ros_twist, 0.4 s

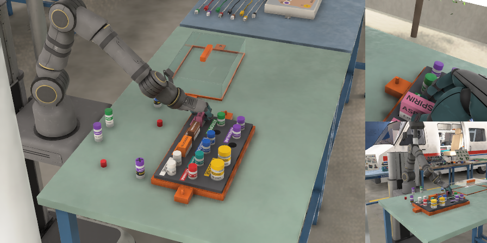R 521 102 55, 4 52 -85, 100 -1 4, 15, tips 12 25 104, 17 53 105, 3 54 105. Camera 1003 -1361 1120, -29 77 -58, 94 34 -1

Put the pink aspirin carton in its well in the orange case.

twist: {linear: {x: 0.000, y: 0.000, z: 0.000}, angular: {x: 0.00, y: 0.00, z: 0.00}}
gripper: {position: 0.000}
thumb: {thumb_x: -0.003, thumb_y: -0.018, thumb_z: 0.005}
index: {index_x: -0.001, index_y: 0.010, index_z: 0.001}
middle: {middle_x: -0.001, middle_y: 0.006, middle_z: 0.003}
